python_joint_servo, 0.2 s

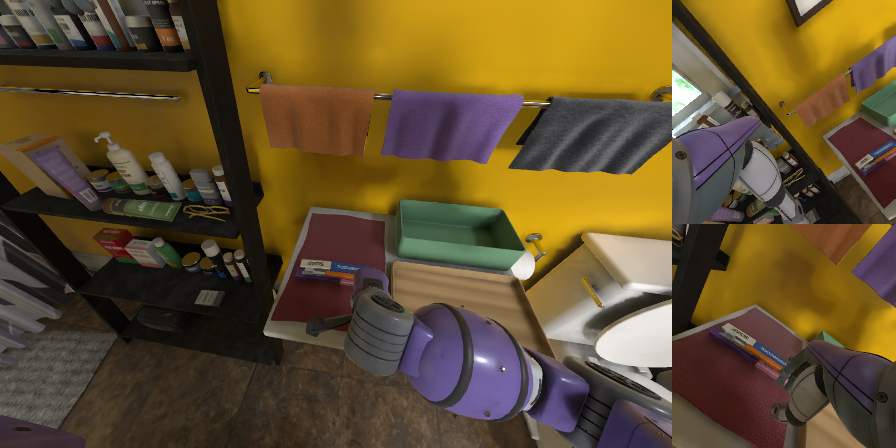R joints 66 25 -75 128 1 -102 77, 408 -4 71, 11 1 -99, 99 0 11, 25, tips 15 27 124, 24 66 125, 6 67 125, -10 41 66. L joints 34 118 38 105 114 -87 30, 390 322 538, 0 0 -100, -100 0 0, 96, tips 15 12 123, 21 -106 124, 4 -106 125, -13 -107 122. Torso joints 410. Base. Head 9 45. Camera 174 13 534, 70 11 -70, 16 -99 0
right.servo_j([1.149, 0.441, -1.314, 2.232, 0.020, -1.778, 1.347])
right.gripper.move(0.025)
right.move_thumb(0.015, 0.027, 0.124)
right.move_index(0.024, 0.066, 0.125)
right.move_middle(0.006, 0.067, 0.125)
right.move_ring(-0.010, 0.041, 0.066)
left.servo_j([0.590, 2.061, 0.663, 1.829, 1.989, -1.525, 0.531])
left.gripper.move(0.096)
left.move_thumb(0.015, 0.012, 0.123)
left.move_index(0.021, -0.106, 0.124)
left.move_middle(0.004, -0.106, 0.125)
left.move_ring(-0.013, -0.107, 0.122)
torso.move(0.410)
base.move(0.000, 0.000, 0.000)
head.move(0.161, 0.779)

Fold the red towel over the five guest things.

right.servo_j([1.113, 0.477, -1.304, 2.284, 0.050, -1.807, 1.344])
head.move(0.163, 0.779)
